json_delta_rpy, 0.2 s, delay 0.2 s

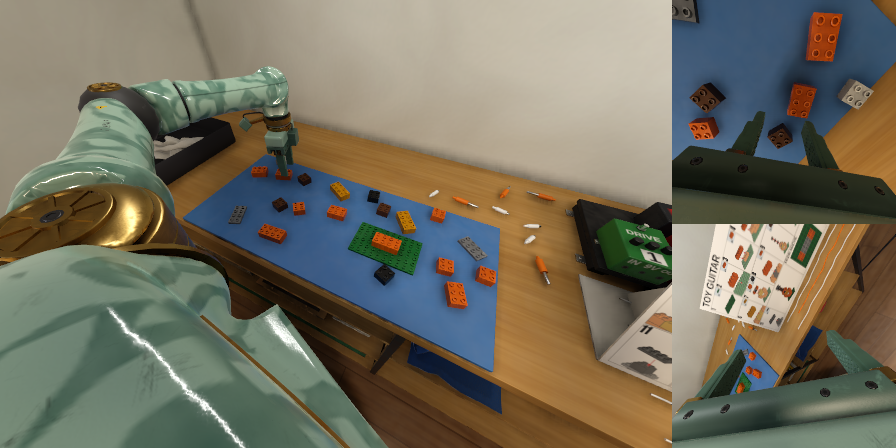R 386 -378 298, 64 19 -74, -36 -78 -51, 110. L 446 580 67, 0 -1 -100, 77 64 -1, 51. Base. Head 47 49. Camera 165 57 463, 44 48 -76, 74 -68 0

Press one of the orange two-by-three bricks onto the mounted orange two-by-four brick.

{"left": {"position": {"x": 0.2, "y": 0.7, "z": -0.5}}}
